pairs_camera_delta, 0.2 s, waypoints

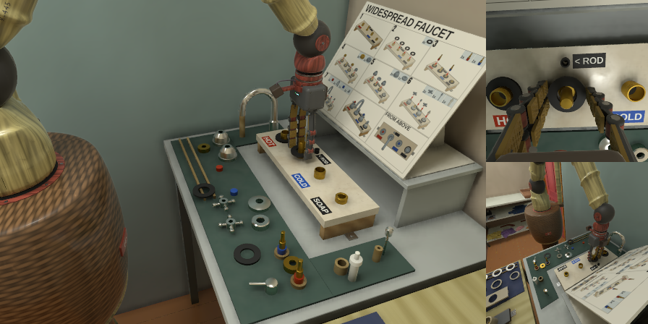R 155 -42 998, 1 83 56, 33 53 -78, 55. Camera 599, -1 -84 -55

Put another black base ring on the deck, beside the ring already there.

position x=+0 y=+7 z=+5 rotation rx=+0.1 ry=+0.0 rz=-0.1 grip=-5
